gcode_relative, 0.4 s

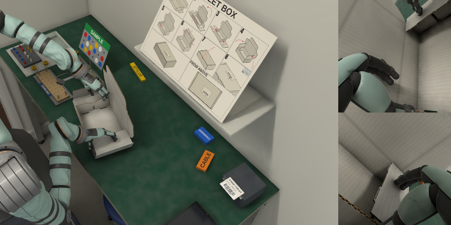R 382 -18 64, 20 -6 -98, 93 -30 21, 81, tips 12 -9 104, 18 86 104, 3 87 103. L 482 163 106, 19 -2 -98, -43 90 -10, 46, tips 12 -10 104, 18 -69 105, 3 -69 105. Base. Camera 11 -763 1216, 45 47 -76, 77 -63 6

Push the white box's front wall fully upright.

T1 G91 G1 X0.0 Y0.0 Z0.0 A0.0 B0.0 C0.0 S67.9
T2 G91 G1 X-20.3 Y26.9 Z30.0 A-8.3 B2.7 C13.1 S80.6
T2 M100 (thumb) 0.0 10.8 0.1
T2 M100 (index) 0.1 -11.2 -0.5
T2 M100 (middle) -0.1 -10.9 0.1
